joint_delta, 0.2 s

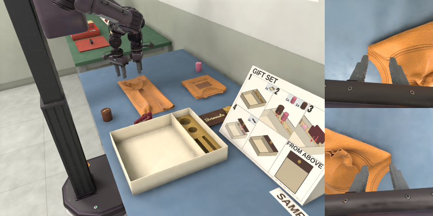R joints 57 -14 -106 71 -72 -28 147, 275 142 57, 0 0 -100, -48 88 0, 40. L joints 63 37 -102 95 -63 -23 -60, 393 150 58, 0 0 -100, -42 -91 0, 40. Torso joints 902. Base. Camera 24 -1277 706, 27 80 -54, 92 -37 -9

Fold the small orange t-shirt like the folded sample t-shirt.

R489498486479525499481500 L471493514473514488473500 B500500500
